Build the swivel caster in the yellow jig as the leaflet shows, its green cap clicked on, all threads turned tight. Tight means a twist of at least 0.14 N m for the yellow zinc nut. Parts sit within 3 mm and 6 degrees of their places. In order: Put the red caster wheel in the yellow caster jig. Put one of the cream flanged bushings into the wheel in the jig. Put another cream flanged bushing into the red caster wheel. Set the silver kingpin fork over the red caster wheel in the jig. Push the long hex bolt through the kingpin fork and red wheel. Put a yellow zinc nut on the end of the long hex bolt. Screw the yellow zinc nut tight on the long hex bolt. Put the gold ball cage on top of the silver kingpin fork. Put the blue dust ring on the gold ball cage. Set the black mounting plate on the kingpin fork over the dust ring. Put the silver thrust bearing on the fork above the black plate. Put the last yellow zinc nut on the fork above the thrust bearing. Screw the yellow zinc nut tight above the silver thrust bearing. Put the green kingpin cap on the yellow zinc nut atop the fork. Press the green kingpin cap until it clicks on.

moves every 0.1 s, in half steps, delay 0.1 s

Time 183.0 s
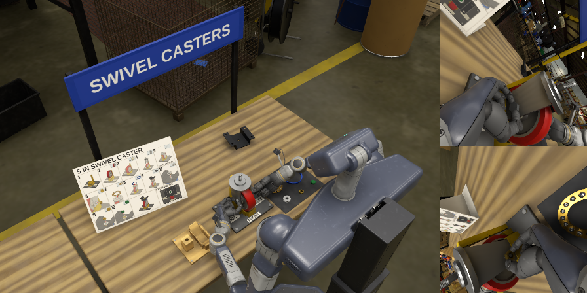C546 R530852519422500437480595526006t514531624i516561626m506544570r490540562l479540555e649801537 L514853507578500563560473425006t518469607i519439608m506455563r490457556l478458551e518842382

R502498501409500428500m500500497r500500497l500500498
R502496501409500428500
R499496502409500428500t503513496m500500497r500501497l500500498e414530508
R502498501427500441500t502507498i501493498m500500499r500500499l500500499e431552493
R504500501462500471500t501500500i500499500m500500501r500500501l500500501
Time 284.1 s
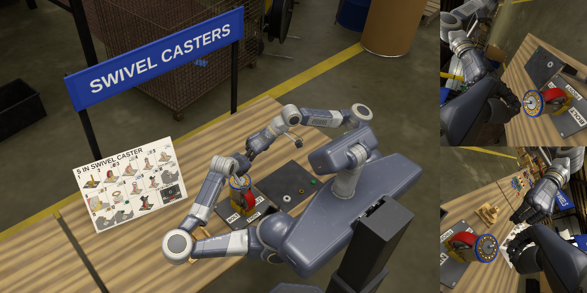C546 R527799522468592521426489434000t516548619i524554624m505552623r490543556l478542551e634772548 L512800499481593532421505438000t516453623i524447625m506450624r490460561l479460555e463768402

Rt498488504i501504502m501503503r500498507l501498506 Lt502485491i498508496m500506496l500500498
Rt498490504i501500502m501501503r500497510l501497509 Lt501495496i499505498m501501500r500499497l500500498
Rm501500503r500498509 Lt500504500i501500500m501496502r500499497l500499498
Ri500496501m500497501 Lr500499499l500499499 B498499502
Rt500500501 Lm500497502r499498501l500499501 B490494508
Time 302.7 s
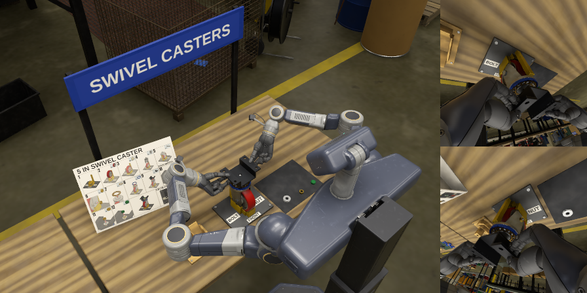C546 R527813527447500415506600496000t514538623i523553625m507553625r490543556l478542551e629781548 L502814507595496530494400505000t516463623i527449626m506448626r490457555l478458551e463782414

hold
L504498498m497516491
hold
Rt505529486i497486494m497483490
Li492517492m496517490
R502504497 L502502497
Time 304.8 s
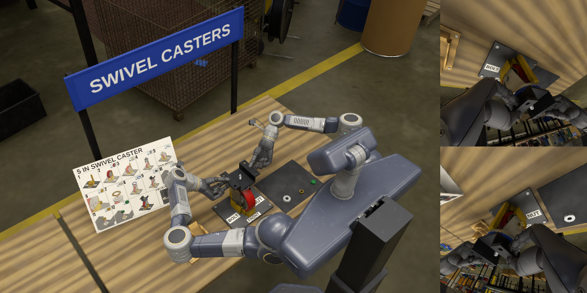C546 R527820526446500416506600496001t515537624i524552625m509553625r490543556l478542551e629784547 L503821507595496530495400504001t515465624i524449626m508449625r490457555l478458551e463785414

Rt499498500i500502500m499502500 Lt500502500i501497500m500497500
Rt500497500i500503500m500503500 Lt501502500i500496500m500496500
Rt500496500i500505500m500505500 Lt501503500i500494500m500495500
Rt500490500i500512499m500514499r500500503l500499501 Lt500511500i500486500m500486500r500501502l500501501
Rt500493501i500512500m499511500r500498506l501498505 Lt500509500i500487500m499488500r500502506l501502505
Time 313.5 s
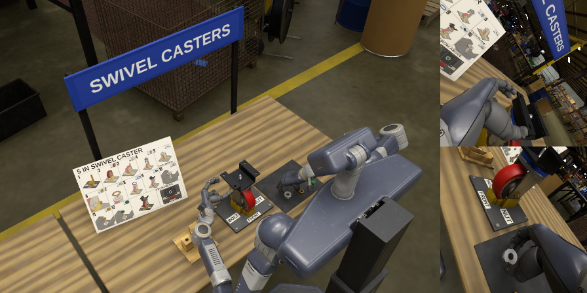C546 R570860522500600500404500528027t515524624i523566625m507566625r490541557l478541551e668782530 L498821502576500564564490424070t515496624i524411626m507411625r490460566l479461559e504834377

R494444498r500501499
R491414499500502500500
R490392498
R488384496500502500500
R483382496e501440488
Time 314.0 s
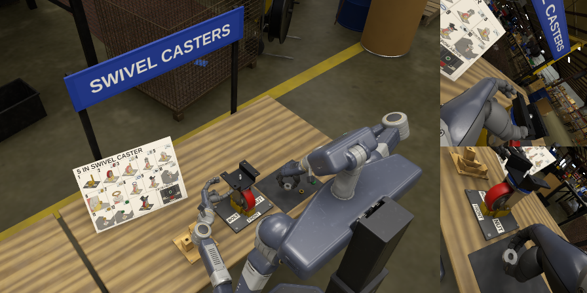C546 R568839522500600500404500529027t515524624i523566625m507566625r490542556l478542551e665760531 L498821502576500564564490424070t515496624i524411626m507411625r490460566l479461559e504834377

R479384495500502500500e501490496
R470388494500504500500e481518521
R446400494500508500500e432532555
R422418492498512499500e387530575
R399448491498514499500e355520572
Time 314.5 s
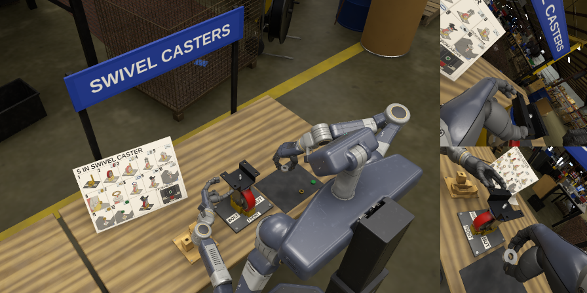C546 R557809520500600500406500534027t515524624i523566625m507566625r490542556l478542551e652763540 L499821502576500564564491424070t515496624i524411626m507411625r490460566l479461559e504834377

R387474487500516500500e344504552
R384492485502516501500e351484528
R385506486502516501500e362476509
R394528487502516501500e381490500
R412546490502514501500
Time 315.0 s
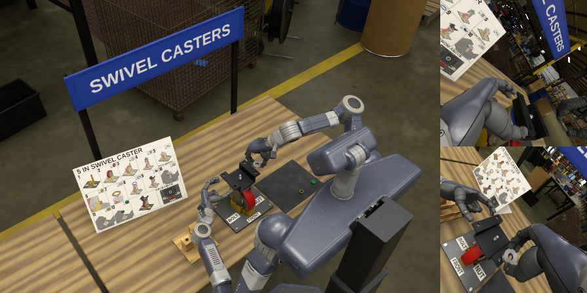C546 R526805517501600500412501547027t515524624i523566625m507566625r490542556l478542551e613760547 L498821502576500564564490424070t515496624i524411626m507411625r490460566l479461559e504834377

R445552496
R477546498500502503500
R496528499
hold
hold
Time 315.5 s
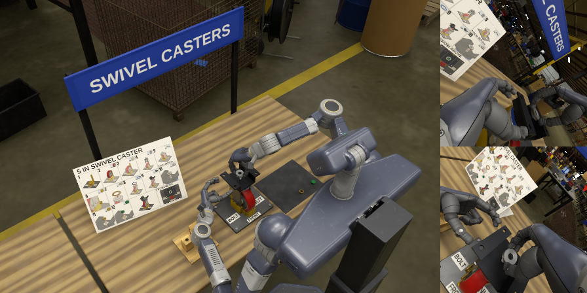C546 R515816516500600500414500552027t515524624i523566625m507566625r490542556l478542551e604765547 L498821502576500564564490424070t515496624i524411626m507411625r490460566l479461559e504834377

hold
hold
Rm499493498r499501499
R504500501
hold
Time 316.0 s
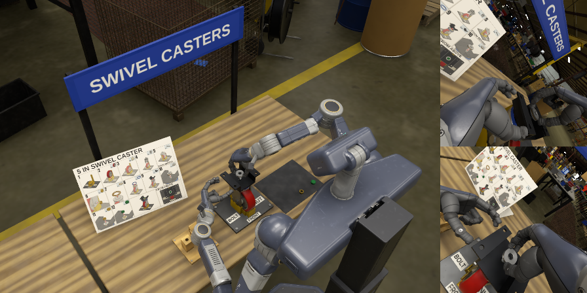C546 R515816516500600500414500552027t515524624i523566625m506566625r490543556l478542550e604765547 L498821502576500564564490424070t515496624i524411626m507411625r490460566l479461559e504834377

R502498501
hold
hold
hold
R503506500497502500500
R503512500494502501500
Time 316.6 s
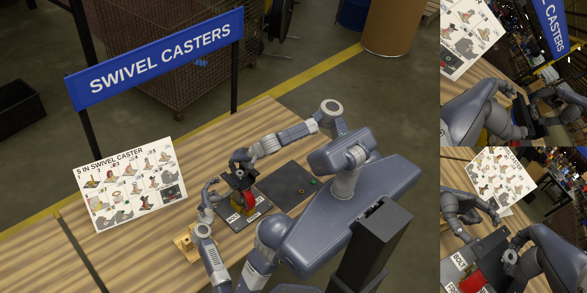C546 R515817516500600498415501552027t515524624i523566625m506566625r490543556l478542550e604765547 L498821502576500564564490424070t515496624i524411626m507411625r490460566l479461559e504834377

R503516500
R503520500499500502500e502508501
R503524500e500508500
R503520500e500508500
R501516498
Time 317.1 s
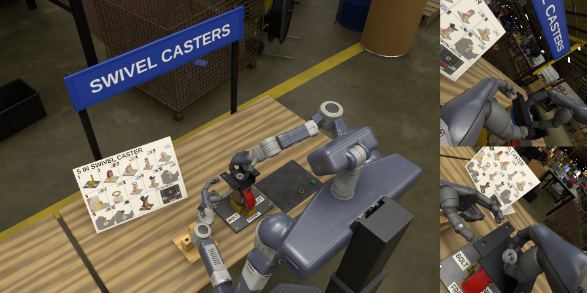C546 R515822516499600497415501552027t515524624i523565625m506566625r489543556l478542550e605768547 L498821502576500564564490424070t515496624i524411626m507411625r490460566l479461559e504834377

R501512498t500511498i500495499m500495499
Rt500504500i500498500m500498500
R502502501t500499500i500501500m500501500
Rt500498500i500502500m500502500
R503502500t500497500i500504500m500504500
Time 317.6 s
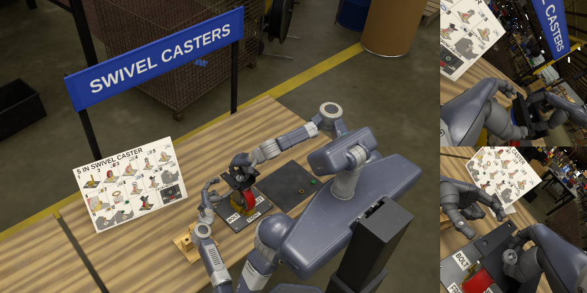C546 R515824516499600497415501552030t515521625i524566625m506566625r490543556l478542550e605769547 L498821502576500564564491424070t515496624i524411626m507411625r490460566l479461559e504834377

Rt500497500i500505500m500505500
Rt500493499i500509500m500512500r500498504l500499504
Rt500493499i500510500m500513500r500499504l500499503
Rt500493500i500509500m501512501r500498507l501498506
Rt500500501i500506500l501499502
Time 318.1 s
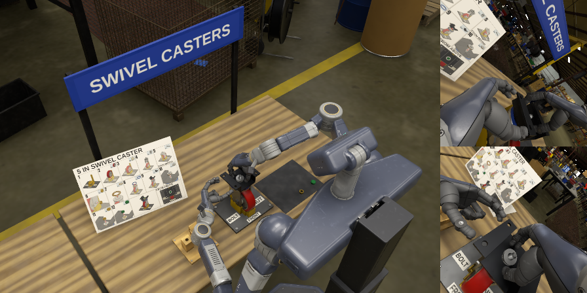C546 R515824516499600497415501552049t515514624i524578625m506579625r490541560l478540554e605769547 L498821502576500564564490424070t515496624i524411626m507411625r490460566l479461559e504834377

Rt500503501r500500504l501498503
Ri500498500r500500502l501499503
Rt500503499i500499500r500500503l500500504
Rt500508499i500497500m500498500r500500501l500501501
Rt500513498i500495500m499494499r500500497l500501498
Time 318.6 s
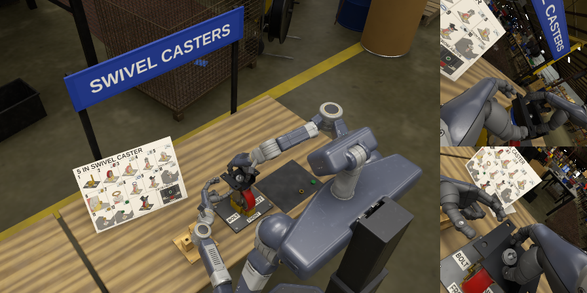C546 R515824516499600497415500552046t515518624i524579625m507580625r490541565l478539559e605769547 L498821502576500564564490424070t515496624i524411626m507411625r490460566l479461559e504834377

R503496500t500513498i500494499m499493499r500500497l501501497
R503476500t500495501i500500501m500498501r500500502l501500501
R500454500t500492501i500502500r500500502l501499503
R501446498t500490501m500503501r500500502
R502452497t500496500r500500501l500500501e502470497
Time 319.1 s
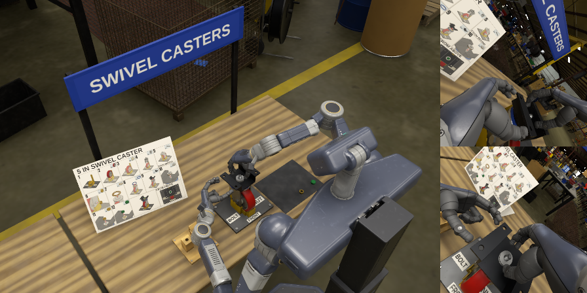C546 R515815516499600497415501552046t515516625i524576625m506577625r490541565l479539559e605766547 L498821502576500564564490424070t515496624i524411626m507411625r490460566l479461559e504834377

R503472500m500501500e500482497
R503490500t500501500e498498499
R503498500
hold
hold
Rt500497500i499505501m500496498
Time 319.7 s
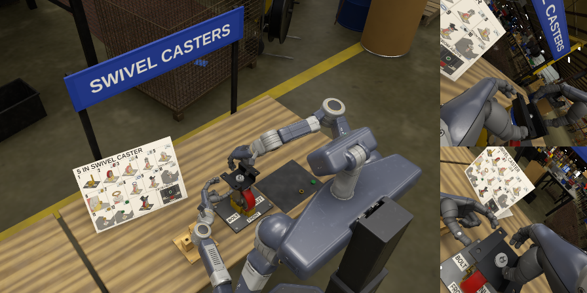C546 R515812516499600497415501552046t515516625i524577625m506577625r490541566l479539560e605763547 L498821502576500564564490424070t515496624i524411626m507411625r490460566l479461559e504834377

Rt500489501i497514502m499480487
Rt500481501i495520501m499472471
Rt501480500i495522498m500472458
Rt500485498i494515497m501486464
Rt500489497i496508497m501495478
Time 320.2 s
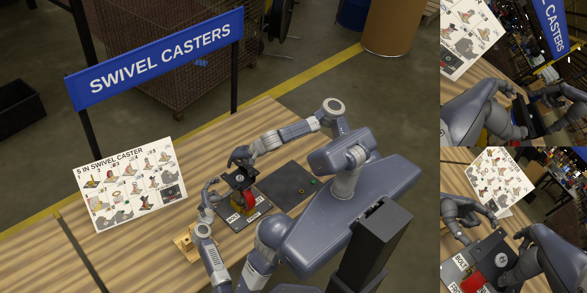C546 R515812516499600497415501552064t516494625i518603625m506544583r490541566l479539560e605763547 L498821502576500564564490424070t515496624i524411626m507411625r490460566l479461559e504834377

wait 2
Rm500500499
hold
Rt500502501i500501500
R518498503500498500500t500514501i500492500
R541496507500494500500t500517501i500489500
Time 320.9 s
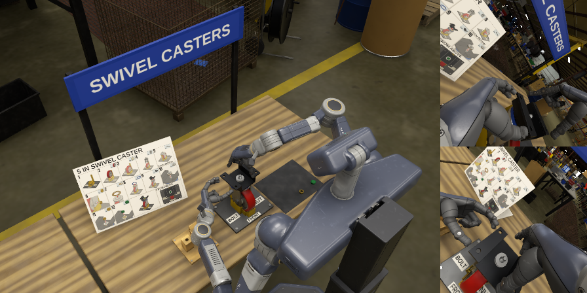C546 R516812516499600497415501552069t515488623i515601625m506544575r490541566l479539560e607764547 L498821502576500564564490424070t515496624i524411626m507411625r490460566l479461559e504834377

R570494512500490500500i500489500e579502509
R594492519502486501500t500511500i500490500e610502503
R607494521503484500500t500513500i500488500
R612496522501484498500t500513500i500489500
R612500522500482500500t500511500i500489500
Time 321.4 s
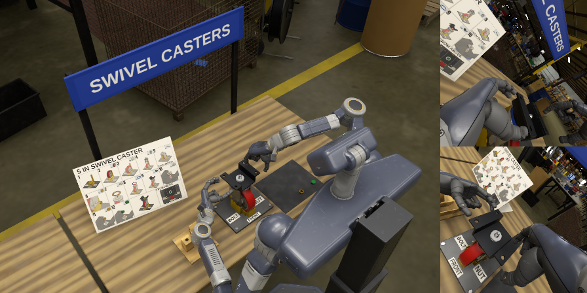C546 R542811522499600499409500541033t515514624i515580626m506544575r490541566l479539560e637767546 L498821502576500564564491424070t515496624i524411626m507411625r490460566l479461559e504834377

R612500522500482500500t500509500i500495500e643534446
R612506522501484498500t500501500i500495500
R610516521501484498500t500502500i500495500
R603534520501484498500t500499500i500498500
R593556521501486498500t500505499i500494499m500500499r500500499l500500499e585566399
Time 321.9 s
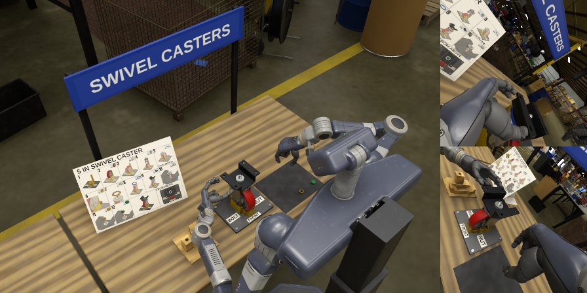C546 R569814527499600499404499527023t515520624i515572626m506544574r490541566l479539560e674781525 L498821502576500564564491424070t515496624i524411626m507411625r490460566l479461559e504834377

R573578514501488498500t500503500i500499500m500500499r500499500l501500500e561564406
R552594509501490498500t500504499i500495499e539562420
R537604506501494498500t501508499i501491498m500500497r500500498l500500498e521558432
R528608505501496498500t500500501i500501500m500500501r500500501l500500501e512552440
R522606503t500498501i499504501r500500501l500500501e504544452
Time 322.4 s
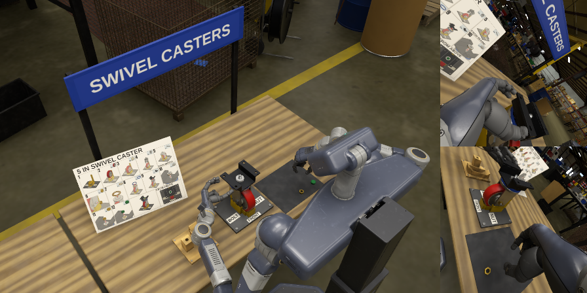C546 R585842531500600499402500518012t516527624i516564624m506543572r490540565l479539558e684798503 L498821502576500564564490424070t515496624i524411626m507411625r490460566l479461559e504834377

R516600501501498498500m500500502e506518475
R510582500e506490499
R506560499e504480512
R503534500e502484511
R501512498e501492506
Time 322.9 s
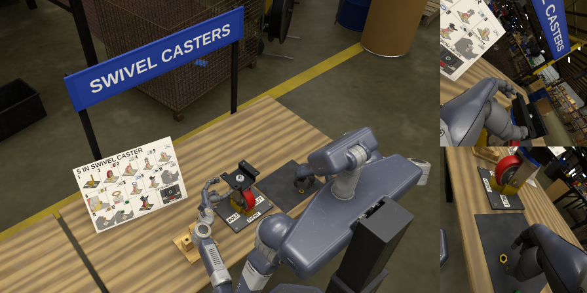C546 R588861531500600500401501517019t515524625i515570626m506543574r490540566l479539560e685798501 L498821502576500564564490424070t515496624i524411626m507411625r490460566l479461559e504834377

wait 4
R501498498
hold
R500498497
hold
hold
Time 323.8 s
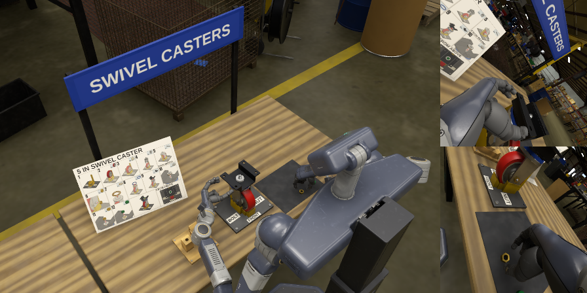C546 R588862531500600500401500517019t515524625i515570626m506543574r490540566l479539560e685798501 L498821502576500564564490424070t515496624i524411626m507411625r490460566l479461559e504834377

R500500500
R500510500502498501500e500490510
R501522498e500480517
R501526498e497484518
R501522498e498490513
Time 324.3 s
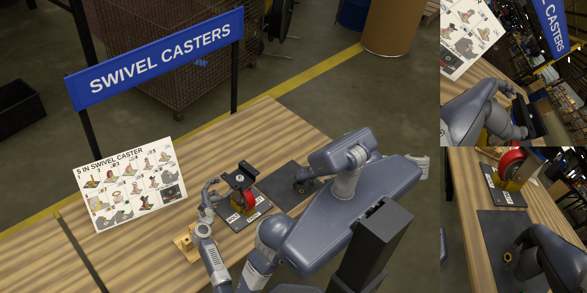C546 R588866532500600500401500516019t515524625i515570626m506544574r490540566l479539560e684795504 L498821502576500564564491424070t515496624i524411626m507411625r490460566l479461559e504834377

R501512498
hold
hold
Rt500505500i500495500
Rt500506500i500494500
hold
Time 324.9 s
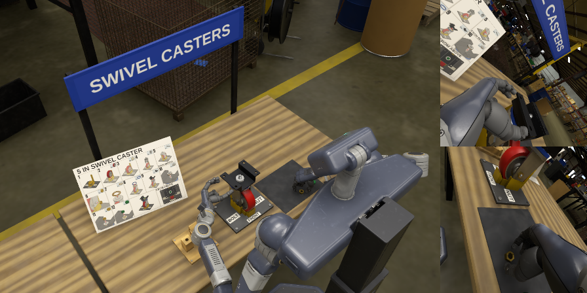C546 R588867532500600501401500516016t515525625i515570626m506543574r490540566l479539560e684795505 L498821502576500564564490424070t515496624i524411626m507411625r490460566l479461559e504834377

Rt500505500i501492500
Rt500504500i501492499
Rt500504500i501491499
Rt500505500i501491499
Rt500501499i500496499
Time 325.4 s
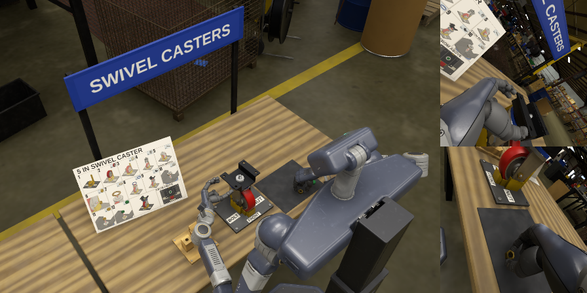C546 R587867532499600501401499516007t515532625i515564626m506543574r490540566l479539560e684795505 L498821502576500564564490424070t515496624i524411626m507411625r490460566l479461559e504834377

Rt500506498i501491497m500500499r500500499l500500499
Rt501510496i502487495m500500497r500500497l500500497
R503500500t501514496i502486495l501500497
R503488500i502487496m500500497r500500497
R501474498m500500497r500500497l501501497
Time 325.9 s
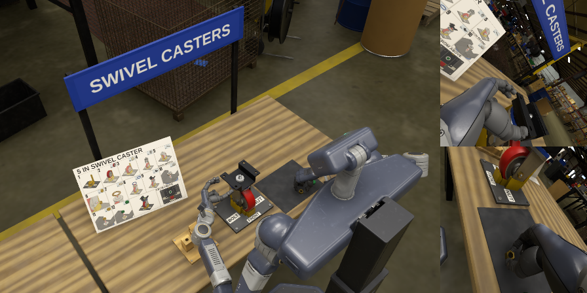C546 R588866532500600500401500516005t515532624i515561625m506544571r490540563l479539557e684794505 L498821502576500564564490424070t515496624i524411626m507411625r490460566l479461559e504834377

R500464497m500500497
R501464498m500500497r500500497
R501478498m500500497r500500497l500500498
hold
Rm500500497r500501497l500500498
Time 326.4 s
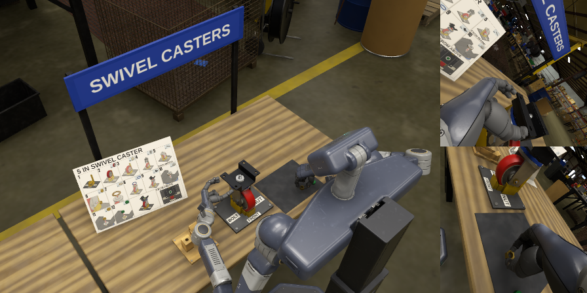C546 R588860532500600501401500516005t515533624i515562626m507544566r490540559l479540553e685791505 L498821502576500564564490424070t515496624i524411626m507411625r490460566l479461559e504834377

hold
Rm500500497l500501498
R500498497
R497486498m500501498r500501499
R495462497500496500500
R491434496500494500500
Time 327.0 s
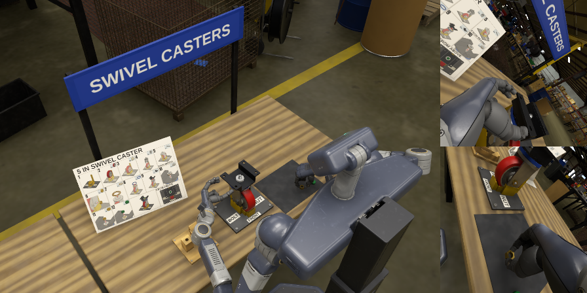C546 R587856532500600500401500515005t515533624i515562626m507545563r490541557l478541551e685789506 L498821502576500564564490424070t515496624i524411626m507411625r490460566l479461559e504834377

R486410495500492500500r499502499l500501500e497452522
R485396494500492500500e497446522
R485392494500492500500e495442521
R482390495500490500500e489448526
R477390494500488500500e482452529 Le501500498
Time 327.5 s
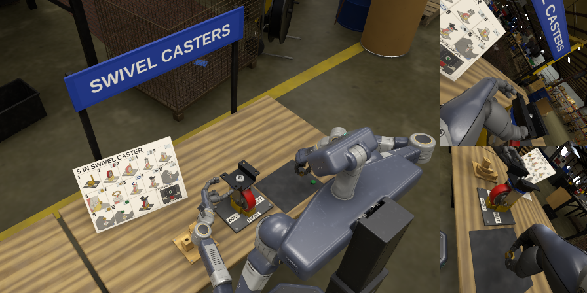C546 R583828531500600501400500507006t515533624i515562626m507545563r490543556l478542551e684774512 L498821502576500564564490424070t515496624i524411626m507411625r490460566l479461559e504834377

R467396492499482502500e467458543
R448406488497472500500e449462567
R428422484498460499500e425466587
R409444480500450500500e398478597
R397468477499446502500e378492595
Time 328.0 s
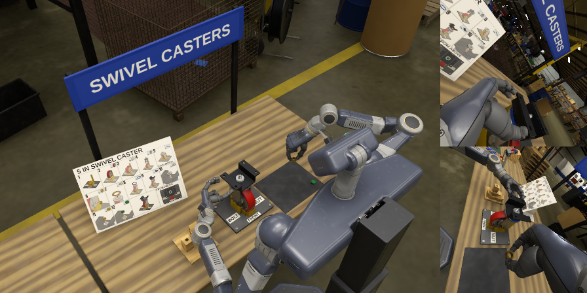C546 R566805527500600500403500475006t515533624i515562626m507545563r490543556l478542551e667764531 L498821502576500565564490424070t515496624i524411626m507411625r490460566l479461559e504834377

R392486476500442500500e365506586
R392496476500442500500e356514570
R392500473500442500500e347514552
R392502473502440501500e348512533
R392508473500440503500e342514514
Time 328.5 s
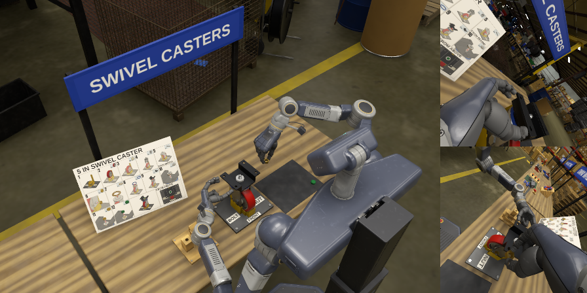C546 R536804521501600500431500427006t515533624i515562626m507545563r490543556l478542551e626767548 L498821502576500565564490424070t515496624i524411626m507411625r490460566l479461559e504834377

R398520475499446502500e349518497
R411536477500452500500e372522484
R438542484502466501500
R471540492502482501500
R494530498
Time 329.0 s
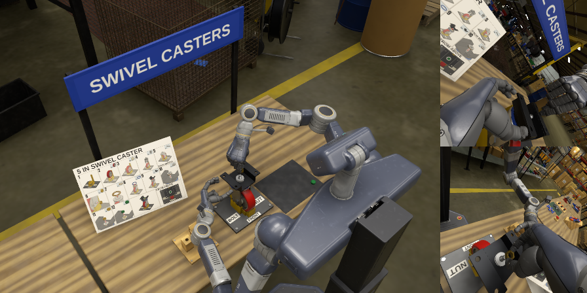C546 R515813516501600500463500407006t515533624i515562626m507545563r490543556l478542551e597772545 L498821502576500565564490424070t515496624i524411626m507411625r490460566l479461559e504834377

R503514500
hold
hold
hold
R503506500500500503500 L504498501
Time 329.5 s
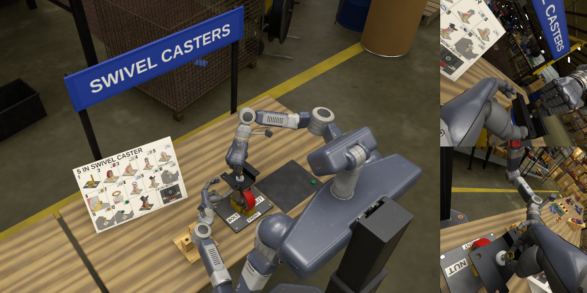C546 R515815516501600500464500407006t515533624i515562626m507545563r490543556l478542551e597774545 L498821502576500564564490424070t515496624i524411626m507411625r490460566l479461559e504834377

R504514498 L509498504
R504514498 L512498504501502498500
R503512500 L510498502
R501512498 L506500502500500500500
R501510498
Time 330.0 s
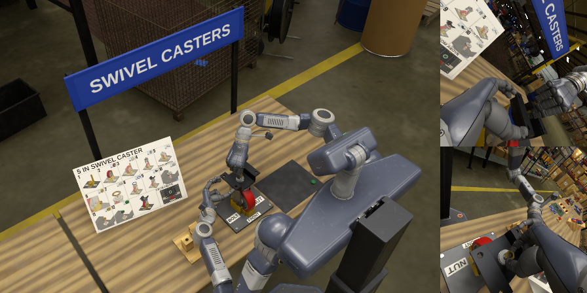C546 R515819516499600500464500407006t515533624i515562626m507545563r490543556l478542551e598776546 L500821503577500564564490423070t515496624i524411626m507411625r490460566l479461559e504834378

R501506498
hold
hold
hold
R503502500500508500500
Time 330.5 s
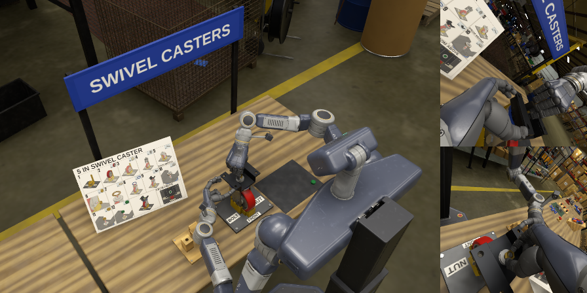C546 R515820516499600500464500407006t516533624i515562625m507545563r490543556l478542551e598777545 L500821503577500564564490423070t515496624i524411626m507411625r490460566l479461559e504834378

R502502501500550500500e545490512
R502502501500592500500 L503498500
R502502501500600500500e572448511
R503502500499590502500e552426502
R500502500499582502500
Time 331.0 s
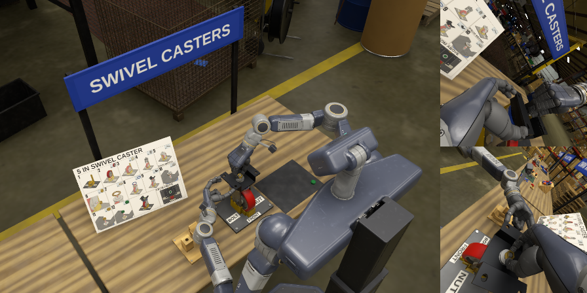C546 R516820516500600500412500452006t515533624i515561625m507545563r490543556l478542551e612766548 L500820503577500564564490424070t515496624i524411626m507411625r490460566l479461559e504834378

R500502500499576502500e513412485
R503502500499570502500e498414479
R501502498500568500500e485456487
R501502498500572500500e476506500
R503502500500578500500e461544507
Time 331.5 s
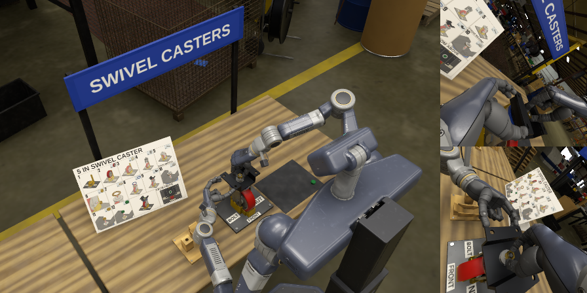C546 R516820516500600500402500519006t514532624i515561625m507545563r490543556l478542551e611752545 L500820503577500564564490423070t515496624i524411626m507411625r490460566l479461559e504834378

R502502501500582500500e443554504
R500502500500594500500
R501502498500608500500e397494470
R501502498503616500500e386486454 Lt499499500
R500502500503618500500t504513496i502488496e388490444
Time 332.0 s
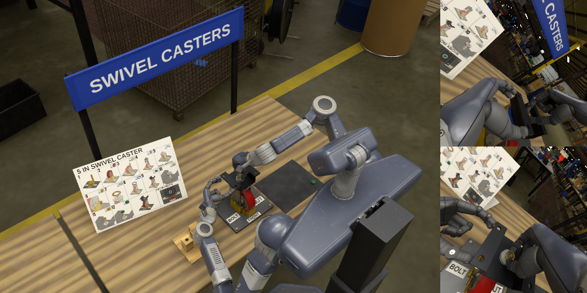C546 R516820516499600499456500590006t514532624i515561625m507545563r490543556l478542551e589757540 L500820503577500564564490423070t515496624i524411626m507411625r490460566l479461559e504834378

R503502500501618498500e404492443
R503502500501614498500t504511497i502490497e418476436
R501500498500578500500t501505499i500496499e448476452
R501498498t499500500i499501500
R502496501500468500500t500498500i500502500 Lt501500500
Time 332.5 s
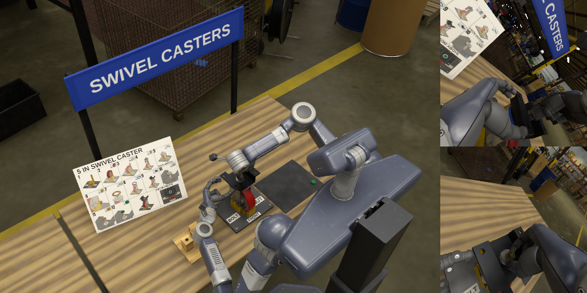C546 R515820516499600499529501596007t513532624i515563626m507545563r490543556l478542551e572752528 L500821503577499564564490423069t515496624i524411626m507411625r490460566l479461559e504834378

R503494502502414501500t500497500i500502500e554472531
R504494501502390501500t501496500i500503500
R506496499500384500500t501494500i500505500m500499504r500499504l501498502e595504556
R504498501500384500500l500499503
R502500501500384500500t501497500m500499508r500498507l501498505
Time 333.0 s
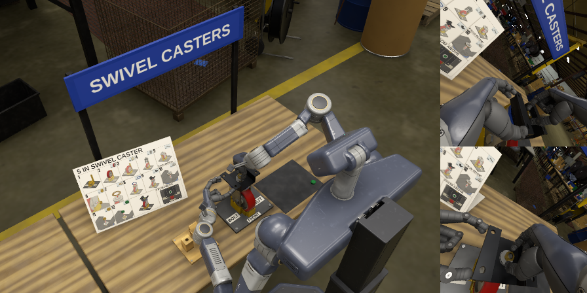C546 R516819516500600500440500580016t514525625i515568626m507544566r490542559l478541553e594750540 L500820503577500564564490424069t515496624i524411626m507411625r490460566l479461559e504834378

R503500500502396501500t501500500m500499507r500500504l500499503e597530536
R503496500500410503500m500500506r500501503
R501496498499418502500m500500502r500500502l500500502e561534518
R500498500499422502500m500500502r500500502
R500500500499424502500
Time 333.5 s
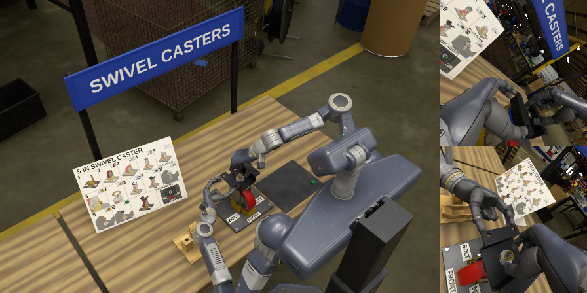C546 R516819516500600500400500506016t515525624i515569626m507543573r490542564l478540557e613760547 L500820503577500564564490423069t515496624i524411626m507411625r490460566l479461559e504834378

R500500500500426500500r500499501l501500502
R500498500502420501500r500499501e487594505
R501498498502414501500e463618496
R503502500500408500500t500506500i500495500r500499501e437598485
R503506500503396500500
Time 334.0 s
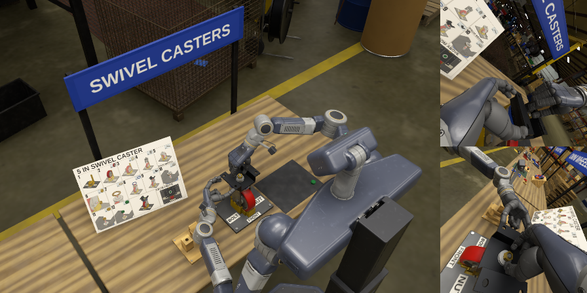C546 R515819516500600499425499433015t515526625i515568626m507543574r490541565l479540559e607784547 L500820503577500564564490424070t515496624i524411626m507411625r490460566l479461559e504834378

R501506498502400501500i500494500
R501502498502442501500t500505500i500494500l500499500 Lt499500500
R503500500502498501500t500505500i500494500
R504500501501558498500t500501499i500498499e549496514
R506500502501596498500t501505498i501493498r500500499
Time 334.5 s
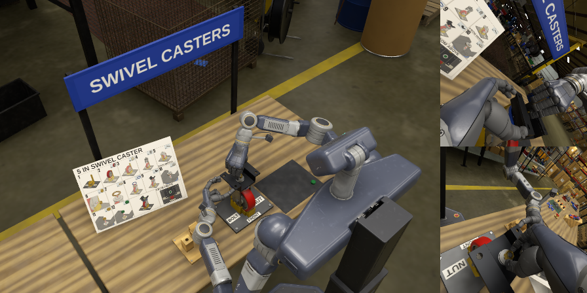C546 R515820516500600500445500416007t514531625i515563626m507543574r490540566l478539559e601786546 L500821503577500564564490423070t515496624i524411626m507411625r490460566l479461559e504834378

R504500501500600500500t502510497i502488496m500500497r500500497l501501498
R503500500499594502500t502513496i502485495e554476511
R504500498500588503500m500500497r500500497l501501497 Lt501500500
R504498498502586501500t503513496m500500497r500500497e512472504
R503498495500584500500i502487496m500500497l500500498
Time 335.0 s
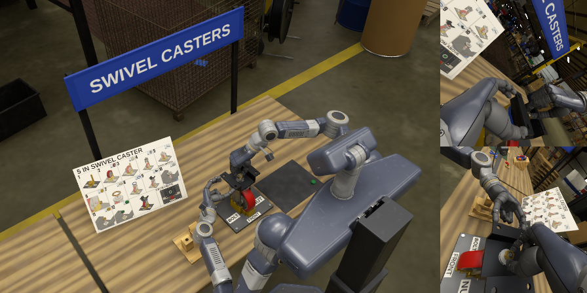C546 R515820517500600500401500489005t513533624i515561625m507543570r490540562l479540556e613780548 L500820503577500564564490424070t515496624i524411626m507411625r490460566l479461559e504834378

R503498495499586502500m500500497r500500497l500500498
R502498494499588502500t505512497m500500497l500500498
R502498494500592500500m500500497r500501497l500501498e426472487
R500498493500604500500
R499498494502614501500m500500497r500501498l500501498e389482467
